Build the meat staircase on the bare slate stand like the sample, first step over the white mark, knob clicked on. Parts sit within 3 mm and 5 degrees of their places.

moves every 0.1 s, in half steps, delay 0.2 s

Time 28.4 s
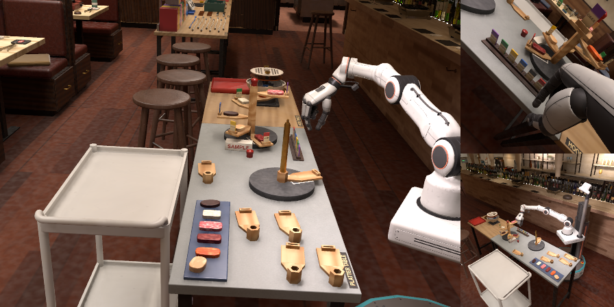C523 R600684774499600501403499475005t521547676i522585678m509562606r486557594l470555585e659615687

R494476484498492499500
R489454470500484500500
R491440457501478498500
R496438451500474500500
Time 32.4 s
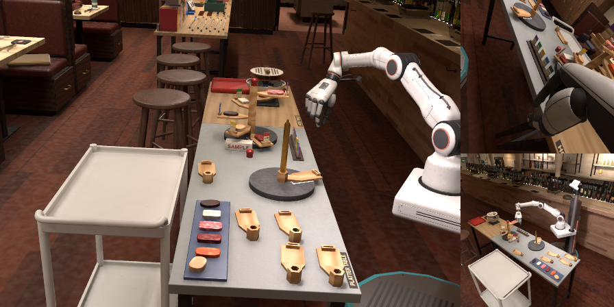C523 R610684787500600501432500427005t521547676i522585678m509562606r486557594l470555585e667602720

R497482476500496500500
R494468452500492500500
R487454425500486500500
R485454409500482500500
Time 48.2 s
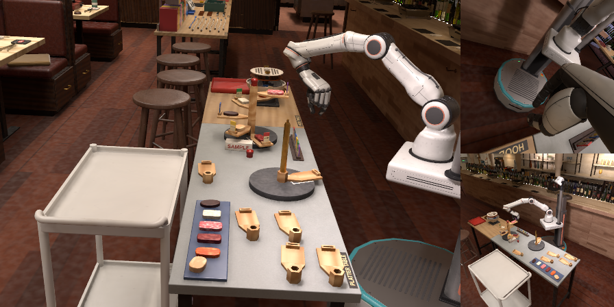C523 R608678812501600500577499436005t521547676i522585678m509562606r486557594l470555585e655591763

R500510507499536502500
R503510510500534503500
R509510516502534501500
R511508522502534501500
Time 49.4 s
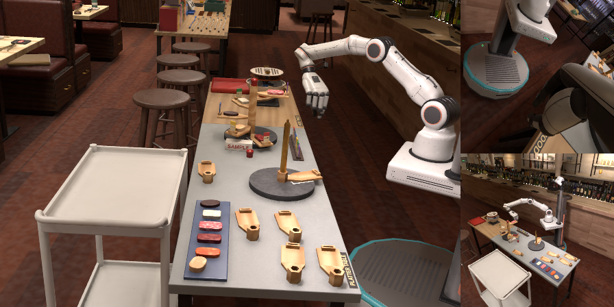C523 R610684819501600500536500407005t521547676i522585678m509562606r486557594l470555585e660596773

R508484499500474500500
R510482500500466500500
R510486500500464500500
R509490501500462500500
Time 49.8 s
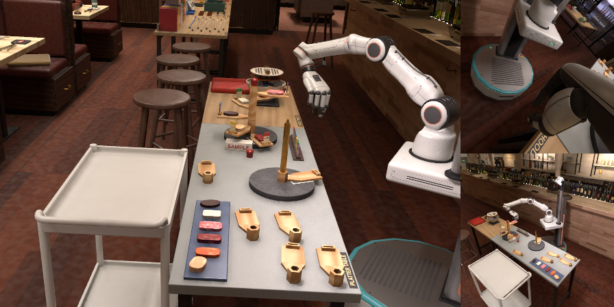C523 R611682819500600500547500412005t521547676i522585678m509562606r486557594l470555585e659596772

R510492502500462500500
R509492504501462498500
R511492505501462498500
R510494507501462498500
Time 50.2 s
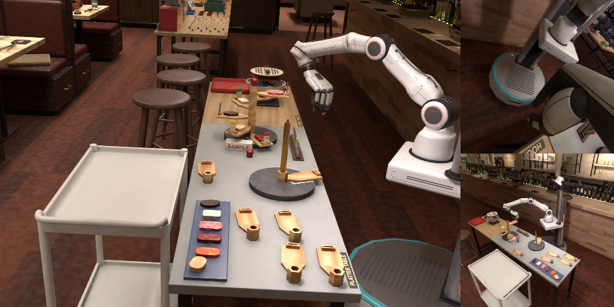C523 R613680820499600500573500432005t521547676i522585678m509562606r486557594l470555585e658593768

R507494507501462498500
R507494507501462498500
R509494509501464498500
R508494510500462500500
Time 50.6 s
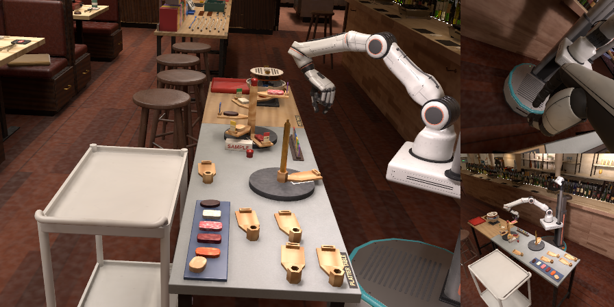C523 R615679822500600500588500453005t521547676i522585678m509562606r486557594l470555585e657591765

R505494511500462500500
R505494511501462498500
R504492508501464498500
R504494508500464500500
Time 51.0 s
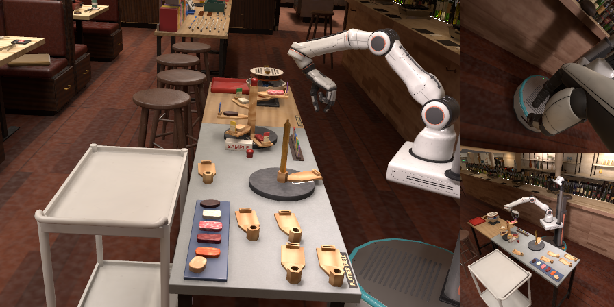C523 R616678824500600500598500480005t521547676i522585678m509562606r486557594l470555585e658587762

R505494511502462501500
R505492511502462501500
R504492508500462500500
R504492508501464498500
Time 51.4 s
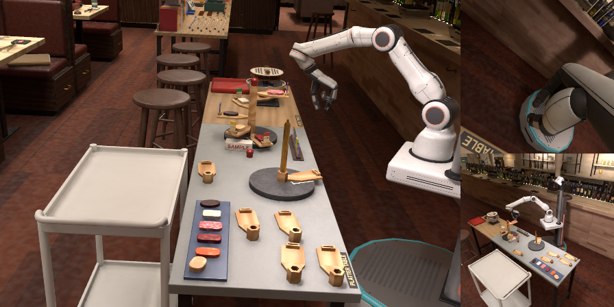C523 R617677827500600500600500509005t521547676i522585678m509562606r486557594l470555585e660582757

R503492510503464500500
R503492510502464501500
R504492508502462501500
R503494507502462501500
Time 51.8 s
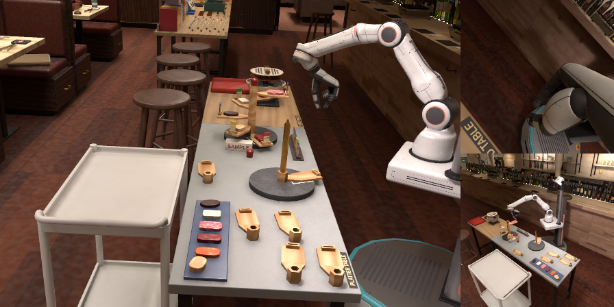C523 R617675829500600500592500540005t521547676i522585678m509562606r486557594l470555585e665575752

R503492507500464500500
R504492508500462500500
R504492508502464501500
R503494507502464501500
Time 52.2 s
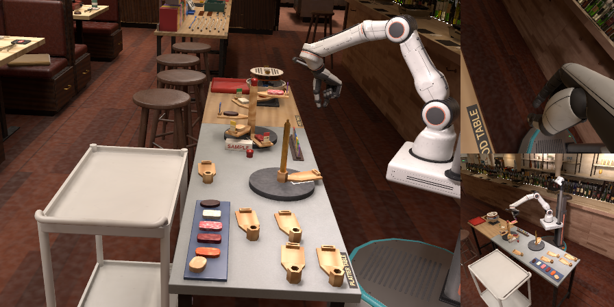C523 R618674831501600499576500565005t521547676i522585678m509562606r486557594l470555585e670570747

R503494507502464501500
R504494505502464501500
R504492505502462501500
R503494507500462503500
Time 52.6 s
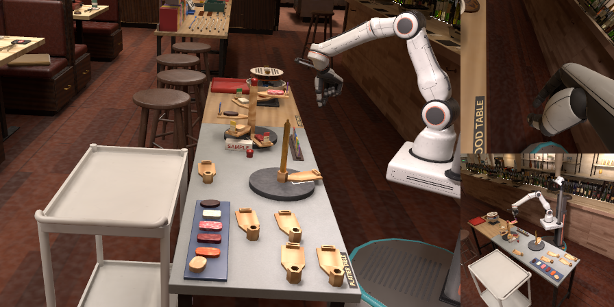C523 R618673833501600500558500582005t521547676i522585678m509562606r486557594l470555585e675566744

R503494507499462502500
R505494506500464500500
R504494505502464501500
R504494505502462501500
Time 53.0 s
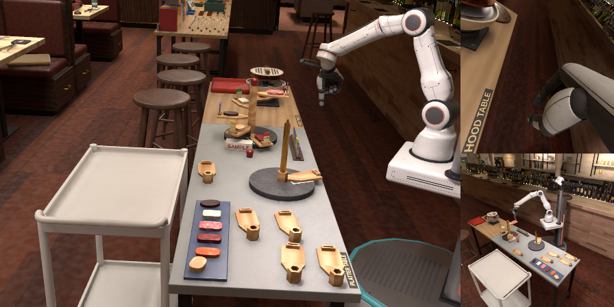C523 R618673834501600499531500595005t521547676i522585678m509562606r486557594l470555585e681563741

R504494505500462503500
R504496505500464503500
R504498505500464503500
R504496505500462503500
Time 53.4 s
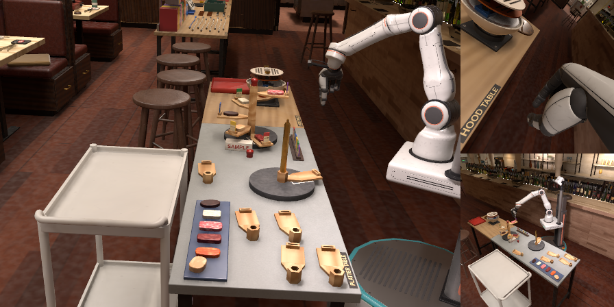C523 R618672836501600500500500600005t521547676i522585678m509562606r486557594l470555585e688560738

R504498505502462501500
R504498505500464500500
R504500505499464502500
R504502505499466502500
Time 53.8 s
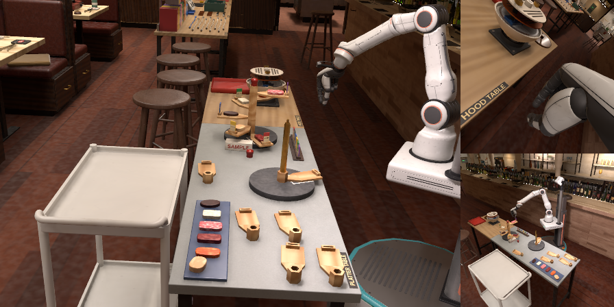C523 R619672837501600500474500597005t521547676i522585678m509562606r486557594l470555585e691559737

R504502505500468503500
R502502504500472503500
R505504503499474502500
R503506502499474502500
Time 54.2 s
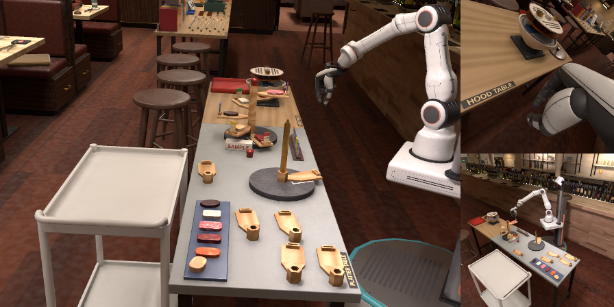C523 R619673838501600500450500587005t521547676i522585678m509562606r486557594l470555585e693559738

R503508502499474502500
R503510502500474500500
R503514502500472500500
R502522501499470502500
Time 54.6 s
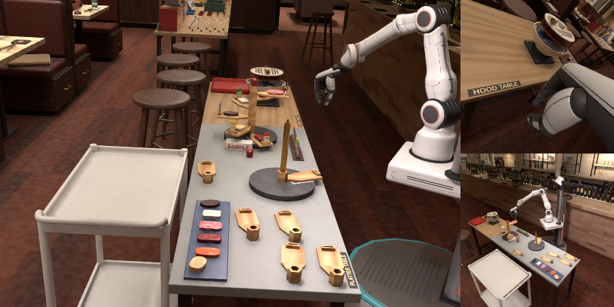C523 R619674839501600500434501575005t521547676i522585678m509562606r486557594l470555585e693559741

R503528502499470502500
R502534501499478502500
R502532501500488503500
R501522498
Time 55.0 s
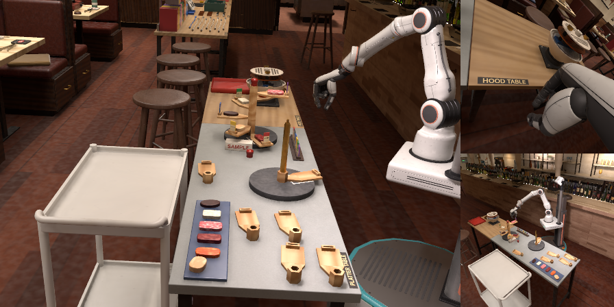C523 R620680840501600500419501559005t521547676i522585678m509562606r486557594l470555585e692561746

R501506498500498500500
hold
hold
R492492480500498500500
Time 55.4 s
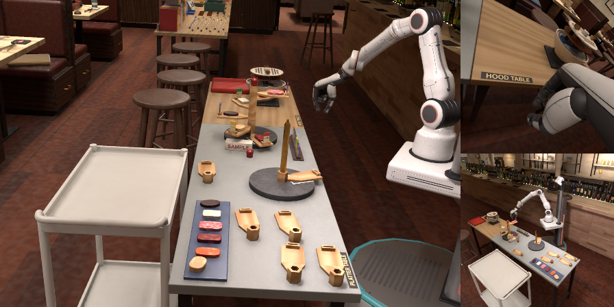C523 R620684840500600500417500556005t521547676i522585678m509562606r486557594l470555585e691563750

R481488460500494500500
R466488437500488500500
R456492420500482500500
R453496411500480500500
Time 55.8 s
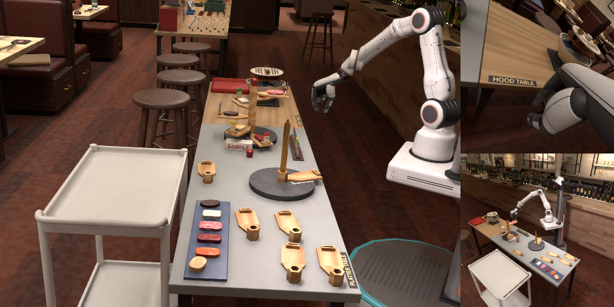C523 R617683834500600500415500553005t521547676i522585678m509562606r486557594l470555585e691562747

R453496414499478502500
R451496412499476502500
R451496410499474502500
R451496412497474500500
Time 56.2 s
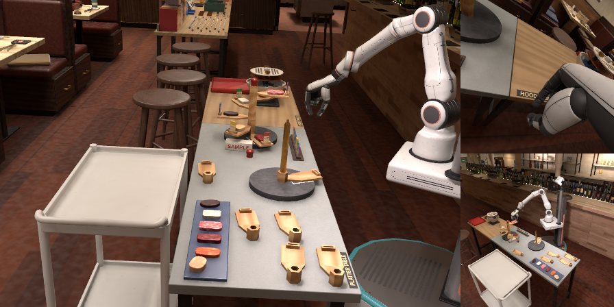C523 R606682815500600501408500539005t521547676i522585678m509562606r486557594l470555585e691560740

R450496414497476500500
R450496414497476500500
R452496415499476502500
R453498421499478502500
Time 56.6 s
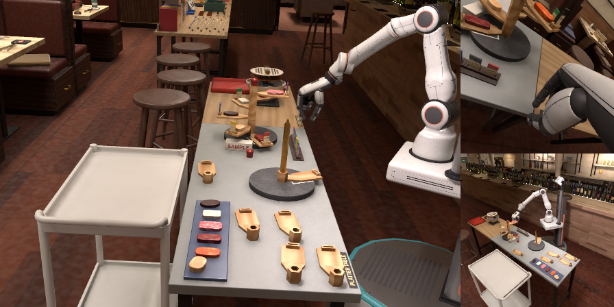C523 R595681796501600501402501521005t521547676i522585678m509562606r486557594l470555585e690559735

R457500429497482500500
R469504447497488500500
R481504467498494503500
R491502484498496503500
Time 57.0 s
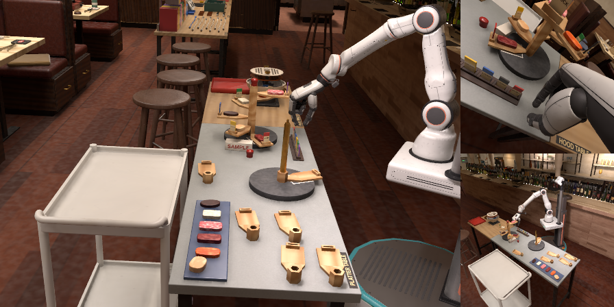C523 R585682779501600501400501506005t521547676i522585678m509562606r486557594l470555585e687559733

hold
hold
hold
hold
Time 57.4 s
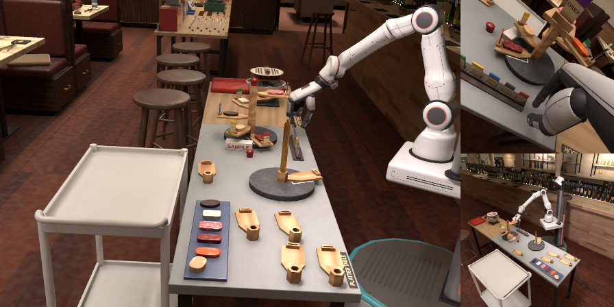C523 R583682776500600500400500503005t521547676i522585678m509562606r486557594l470555585e686559732

hold
hold
R502498501
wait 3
R489502492500498500500
R475504483502496501500
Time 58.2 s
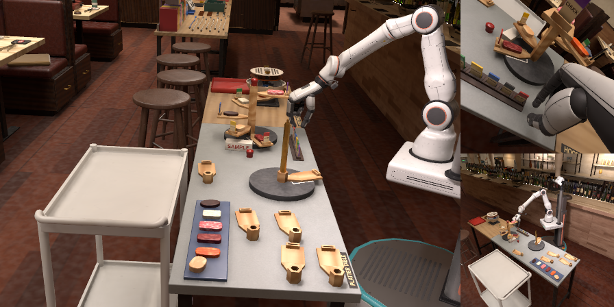C523 R583682776500600500400500503005t521547676i522585678m509562606r486557594l470555585e686559732

R476506476503496500500
R484504467500496500500
R490502466
R495500469t500502500i500497500
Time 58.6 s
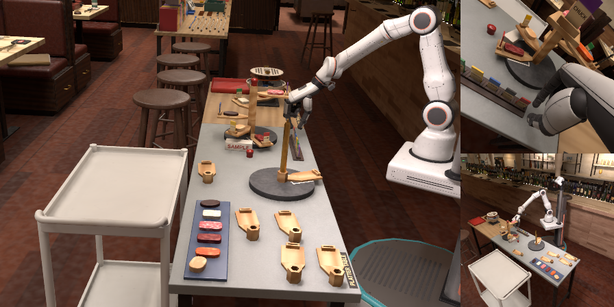C523 R579683773500600501400500501005t521547676i522585678m509562606r486557594l470555585e684560732

R502500477t500504500i500495500
R503498482
Rt500503500i501495500
Rt500503500i501495500
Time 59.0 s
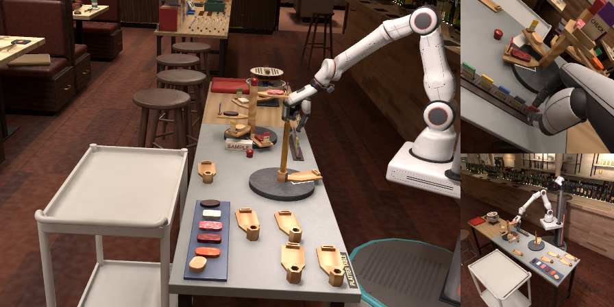C523 R578684767500600501400500500002t522549676i522583678m509562606r486557594l470555585e684559731

Rt500503500i501495500
Rt499503500i500495500
Rt500501501i500499500
Rt500506498i501493497m500500498r500500499l500501499
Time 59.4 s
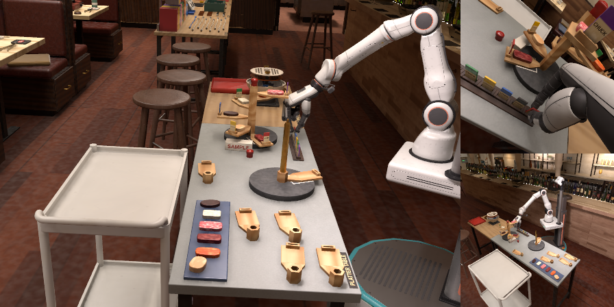C523 R578684766500600500400500500000t522553676i523577679m509562606r486557594l470555585e684559730

Rt502513495i503486494m500499495r500500496l501500496
Rt502519493i503481492l501501496
Rm500500495r500500496l501501496
Rm500500495r500500496l501501496
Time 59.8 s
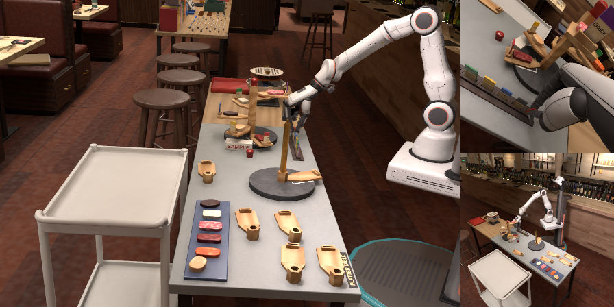C523 R578684766500600500400500500000t522554676i524575678m509562602r486557591l470556582e684559730

Rr500501496
R503494500m500500496r500501496l500501497
R503488500m500500496r500501496l500501497
R503484500
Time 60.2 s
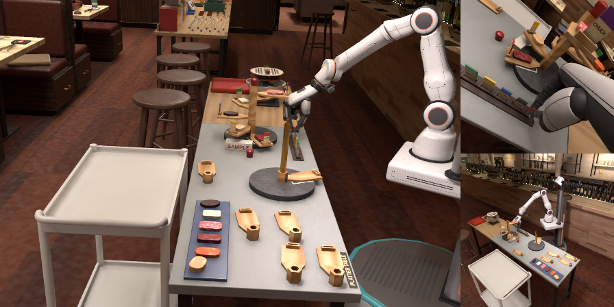C523 R578684766500600500400500500000t521555676i523574678m509561597r486557587l470557578e684559730

R503482500m500500496r500501496l500501497
R506488499
R510492500m500501497r500501497l500501498
R519494501m500502498r499502498
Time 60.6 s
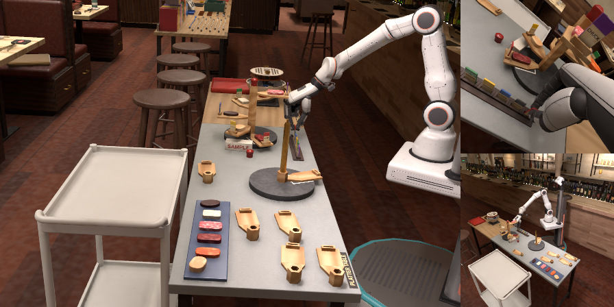C523 R578681766500600500400500500000t521555676i523574678m509562593r486558583l469558575e686559729

R526492501
R534490500
R542488500
R539484508502498497500
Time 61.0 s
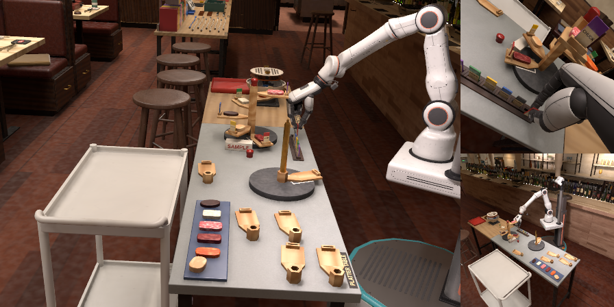C523 R581680766500600500400500500000t521555676i523574678m509564590r486560580l469559573e689558728

R532478520503496495500
R530466541507490490500
R534454560509486487500
R537450570513484485500
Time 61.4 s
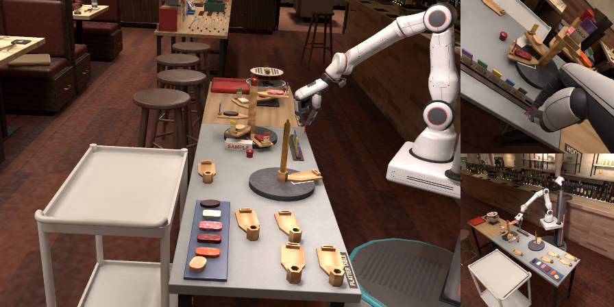C523 R589676768501600502400501499000t521555676i523574678m509564589r486560580l469559573e695556726

R537448572514484483500
R536446574515484481500
R536448574516484484500
R537448572516482484500
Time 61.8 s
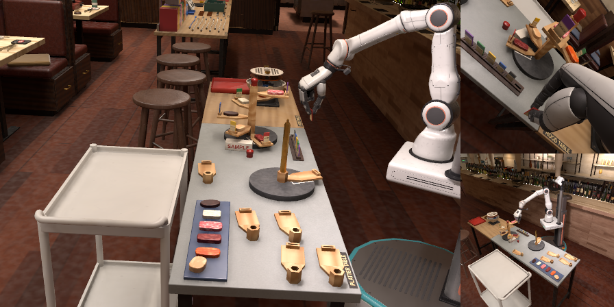C523 R597666782510599512401511488000t521555676i523574678m509564589r486560580l469559573e697556726

R539446574516482484500
R535452568516486484500
R531458561514488488500t503518494r500502499l500500499
R522468545511490491500
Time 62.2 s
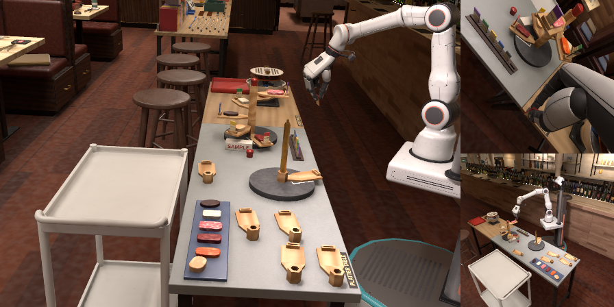C523 R606654799517595525405523478000t521555676i523574678m509564589r486560580l469559573e697556728

R514478529507494493500
R508488513
R504496505
hold
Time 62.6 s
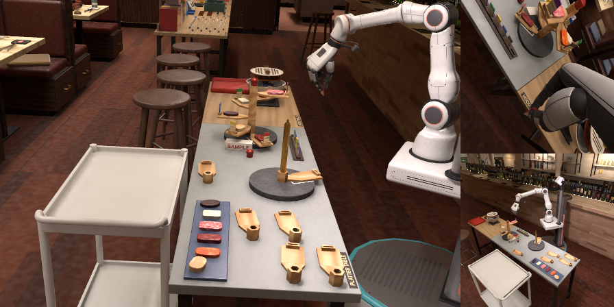C523 R611647810521592534409531473000t521555676i523575678m509564589r486561579l468559572e696556730

hold
R501498498
hold
hold
R501498498
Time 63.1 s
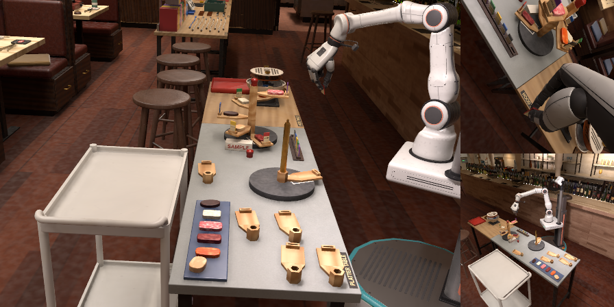C523 R611647810522591534409532473000t521555676i523575678m509564589r486561579l468559572e696556730

hold
R501500498
R501500498
hold
B500501500
B498506500
B495513500
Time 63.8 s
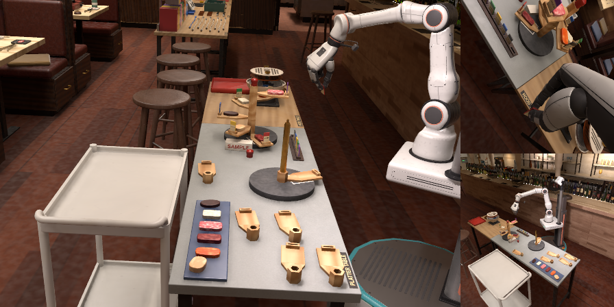C523 R611647810522591534409532473000t521555676i523575678m509564589r486561579l468559572e696556730

B492520500
B490527500
B488533500
B486538500
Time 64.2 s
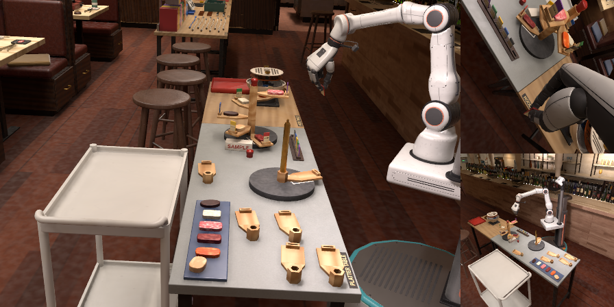C523 R610647805522591534409532473000t521555676i523575678m509564589r486561579l468559572e695556725

B484543500
B483548500
B481553500
Rt504518493 B479556500
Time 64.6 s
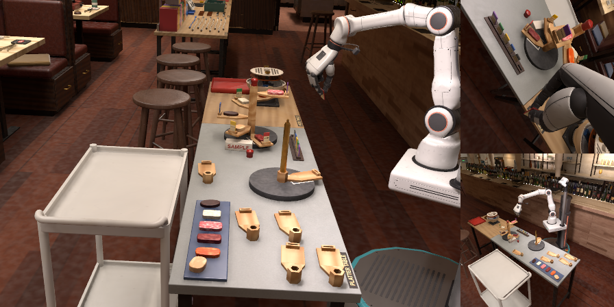C523 R607647788522591534409532473000t521555676i523575678m509564589r486561579l468559572e692556707

B477560500
R502496497502498501500 B477562500
B476566500
B476567500
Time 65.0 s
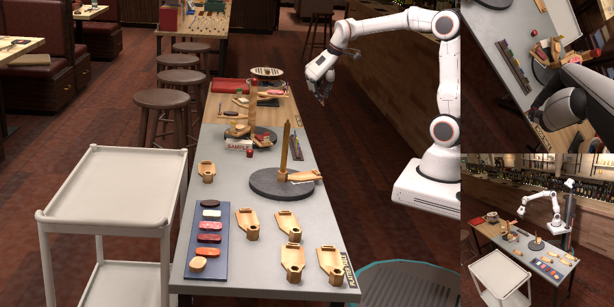C523 R603647762522591534409532473000t522555676i523575678m509564589r486561579l468559572e688556682

B475568500
B475567500
B476566500
B476565500
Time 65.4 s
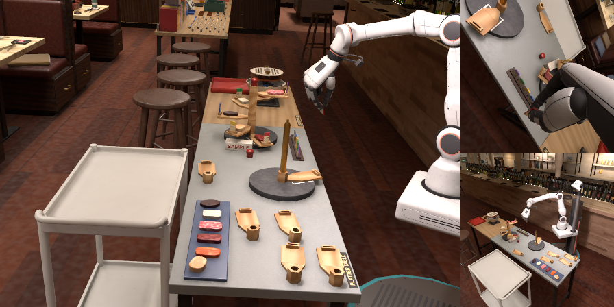C523 R597647731522591535409532473000t522555676i523575678m509564589r486561579l468559572e682556651

B477563500
B478560500
B479557500
B480553500
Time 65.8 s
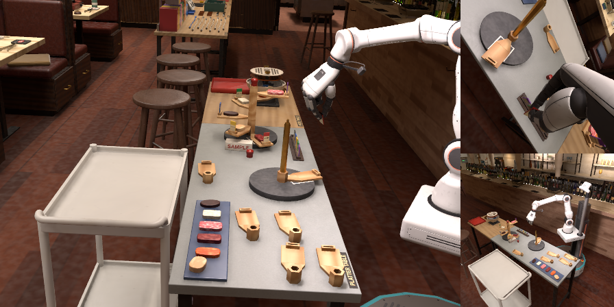C523 R592647701522591535409532473000t522555676i523575678m509564589r486561579l468559572e677556621

B483547500
B485543500
B486538500
B488532500
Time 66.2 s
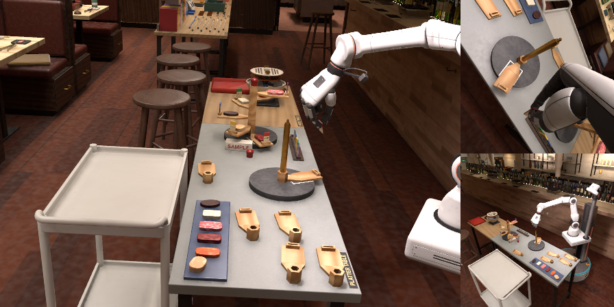C523 R587647674522591535409532473000t522555676i523575678m509564589r486561579l468559572e672556592

B491525500
B493518500
B495512500
hold
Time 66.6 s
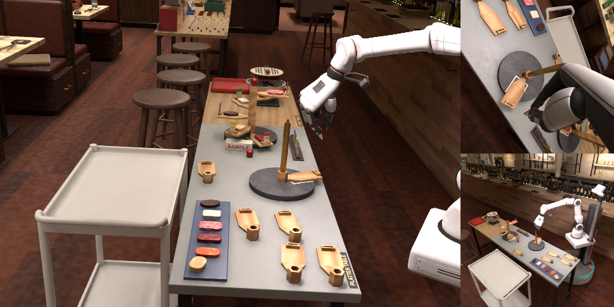C523 R585647661522591535409532473000t522555676i523575678m509564589r486561579l468559572e670556581

hold
hold
hold
hold
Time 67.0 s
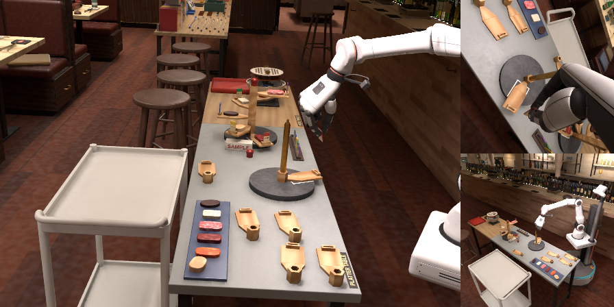C523 R584647658522591535409532473000t522555676i523575678m509564589r486561579l468559572e670556578

R504524501
R508552503
R515578510
R516584516
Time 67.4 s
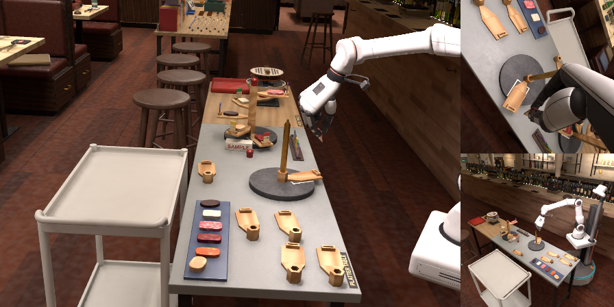C523 R585649659522591535409532473000t522555676i523575678m509564589r486561579l468559572e669556578

R508580510
R493564500
R485544490
R485526487
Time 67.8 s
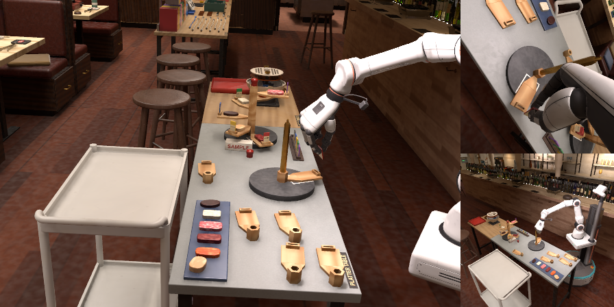C523 R587666661522591534409532473000t522555676i523575678m509564589r486561579l468559572e666558583

R491512489
R498504496
hold
hold
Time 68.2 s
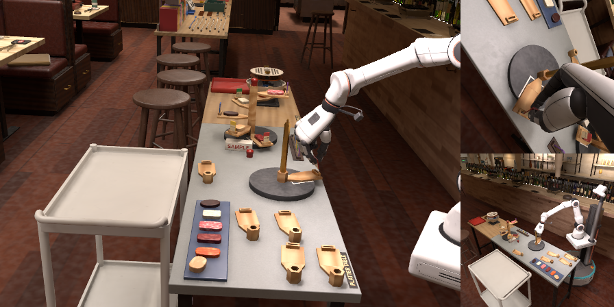C523 R584674659522591534409532473000t522555676i523575678m509564589r486561579l468559572e663559585

hold
hold
R503502500498500503500
R503506500497500505500
